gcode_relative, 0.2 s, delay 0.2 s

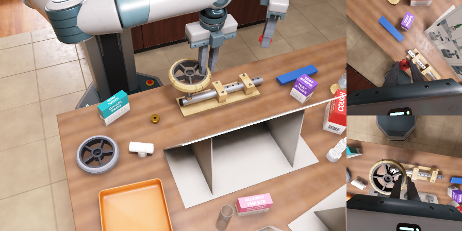R 602 122 155, 0 0 -100, 12 99 0, 18. L 595 340 183, 0 0 -100, 75 -67 0, 35. Camera 1137 -265 806, -53 27 -80, 46 89 0

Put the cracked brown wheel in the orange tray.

T1 G91 G1 X2.7 Y-27.4 Z8.0 A0.0 B0.0 C-15.3 S0.0
T2 G91 G1 X0.0 Y0.0 Z0.0 A0.0 B0.0 C0.0 S25.3
